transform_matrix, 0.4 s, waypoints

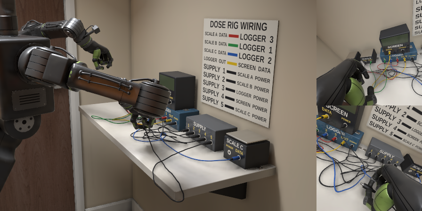R 439 -180 67, 13 18 -97, 91 -40 5, 0, tips 18 36 106, 19 56 109, 7 44 63, -10 41 57, -21 41 52. L 458 100 265, 12 -20 -97, -97 -25 -7, 10, tips 17 -29 106, 17 -65 108, 6 -43 74, -10 -40 66, -21 -39 59. Base. Camera -401 -1177 504, 65 71 -25, 74 -67 1
right matrix: 0.383 0.914 0.131 0.439 0.897 -0.402 0.182 -0.180 0.219 0.048 -0.974 0.067; gripper: 0.000; thumb: 0.018 0.036 0.106; index: 0.019 0.056 0.109; middle: 0.007 0.044 0.063; ring: -0.010 0.041 0.057; little: -0.021 0.041 0.052
left matrix: 0.225 -0.967 0.123 0.458 -0.948 -0.246 -0.200 0.100 0.223 -0.071 -0.972 0.265; gripper: 0.010; thumb: 0.017 -0.029 0.106; index: 0.017 -0.065 0.108; middle: 0.006 -0.043 0.074; ring: -0.010 -0.040 0.066; little: -0.021 -0.039 0.059
base: 0.000 0.000 0.000

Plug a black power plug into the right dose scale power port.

right matrix: 0.824 0.530 0.202 0.437 0.528 -0.846 0.068 -0.295 0.207 0.051 -0.977 0.072; thumb: 0.021 0.061 0.088; index: 0.025 0.031 0.088; ring: -0.010 0.042 0.057; little: -0.021 0.042 0.051
left matrix: 0.225 -0.967 0.122 0.458 -0.948 -0.246 -0.199 0.100 0.223 -0.071 -0.972 0.265; thumb: 0.016 -0.029 0.106; middle: 0.006 -0.044 0.074; little: -0.021 -0.039 0.060
